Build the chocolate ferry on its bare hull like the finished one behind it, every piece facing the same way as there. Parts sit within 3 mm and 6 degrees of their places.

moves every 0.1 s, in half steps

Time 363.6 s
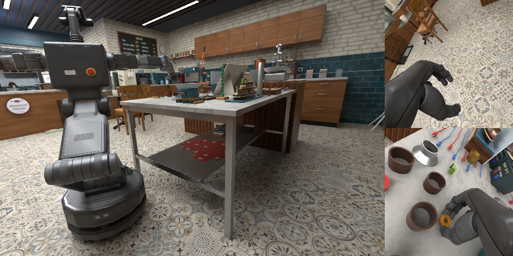C516 R469535684500600500567500574020t515528624i524563625m506562625r490540562l479539555e449467588 L245500592500600500501500400048t515485625i524422626m506422626r491460566l479461559e201465503

Ri499494498m500495498r500500497l500500498
R500498497
R500488497r500501497l500501498
R500476497
R496460499500496500500t500508498i499495499m500496499l500501498
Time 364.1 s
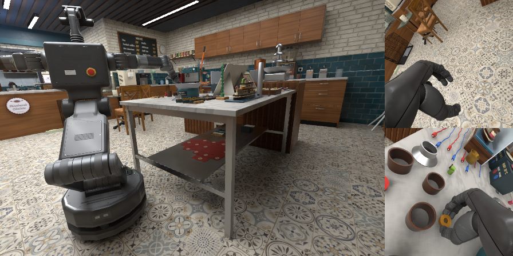C516 R469533683500600500567500574020t515528624i524563625m507562625r490541558l479540552e450467588 L246500592500600500501500400048t515485625i524422626m506422626r491460566l479461559e201465503

R491448497500492500500r499501499l500501499
R483438495500488500500e513482484
R470430491500484500500r500502499e517478477
R446420487500478500500
R426414484500474500500
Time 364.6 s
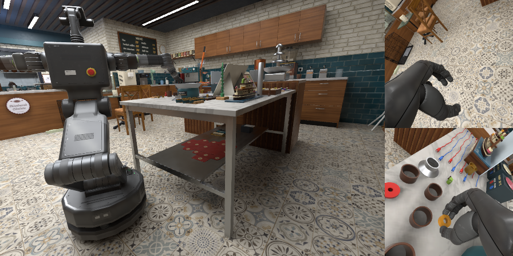C516 R463519682500600500558500581020t514527624i523563626m507562625r490543556l478541551e453463583 L246500592500600500501500400048t515485625i524422626m506422626r491460566l479461559e201465503

R409408482500472500500
R404410479500470500500t501510498
R402412477500470500500t502512497i499494498m499495498
R401414479499470501500
R402416480499472501500i499493498
